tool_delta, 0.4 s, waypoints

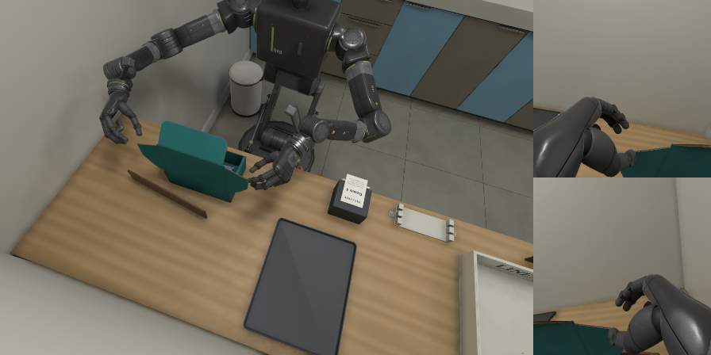R -363 691 513, 57 53 -63, -58 -28 -76, 34, tips 15 22 124, 24 71 125, 6 72 125, -10 41 66, -21 39 60. L 8 690 388, -83 53 -16, 0 28 96, 33, tips 15 -23 124, 24 -70 125, 6 -71 125, -10 -40 66, -22 -39 59. Base. Camera 1772, 6 87 48, 100 -7 0

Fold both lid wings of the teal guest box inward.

R500485531500501499488t500504500i500492500m500493500r500500500l500500500 L500516531501499498486t500493500i500508500m500508500r500500500l500500500 B500500500
